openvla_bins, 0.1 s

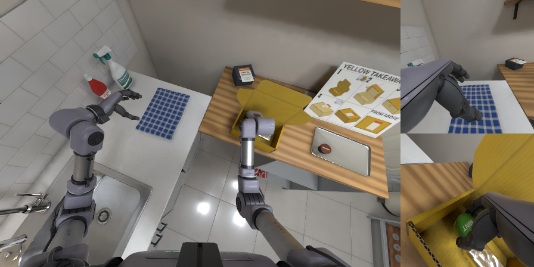R 266 -57 775, 0 36 93, 15 -92 36, 48, tips 15 13 124, 23 76 125, 5 76 125, -12 43 56, -28 40 51. L -268 -111 564, 51 11 85, 3 99 -14, 80, tips 15 0 125, 25 -94 125, 5 -94 125, -15 -94 122, -38 -94 107. Base. Head 1 69. Camera 744, 0 -36 -93

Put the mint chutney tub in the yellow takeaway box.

128 129 132 128 128 128 89 128 128 128 128 128 128 128 128 128 128 128 128 128 128 128 128 128 128 128 128 128 212 128 128 128 128 128 128 128 128 128 128 128 128 128 128 128 128 128 128 128 128
